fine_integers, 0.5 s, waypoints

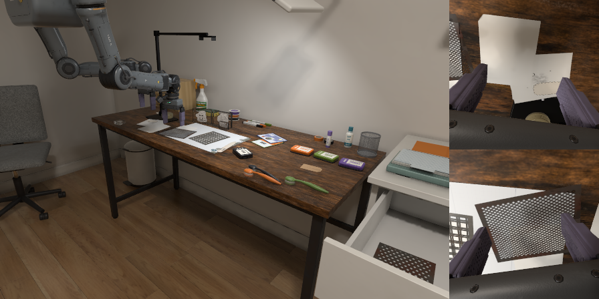R 466 -121 74, 0 0 -100, -28 96 0, 94. L 463 100 123, 0 0 -100, 0 100 0, 94. Base. Camera -435 -1273 491, 70 62 -37, 67 -75 1
46618,-12101,7369,4369,-31089,56,9400,46255,9976,12290,1,-31416,-1,9400,0,0,0

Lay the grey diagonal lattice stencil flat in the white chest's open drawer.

46368,-11390,1364,4448,-31054,-19,9400,46251,9975,12291,1,-31415,0,9400,-1,-10,0
